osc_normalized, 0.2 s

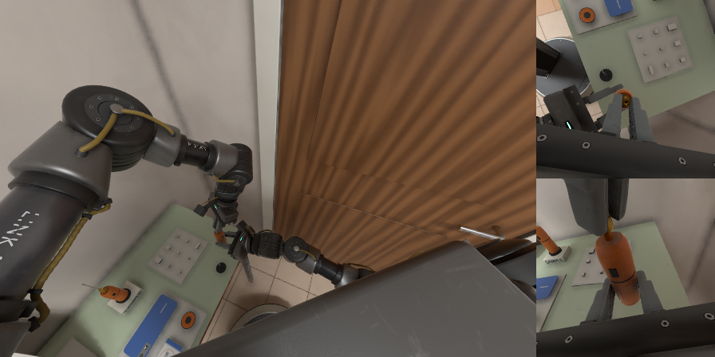R 442 56 111, 53 75 -40, 82 -58 0, 31. L 445 53 206, -11 38 -92, 96 29 1, 12. Base. Camera 125 -25 772, 63 -21 -75, -31 -95 0

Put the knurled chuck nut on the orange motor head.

[0.000, 0.000, 0.000, 0.000, 0.000, 0.000, 0.99, -0.010, -0.001, -0.015, -0.003, 0.003, -0.629, 1.00, 0.000, 0.000, 0.000]
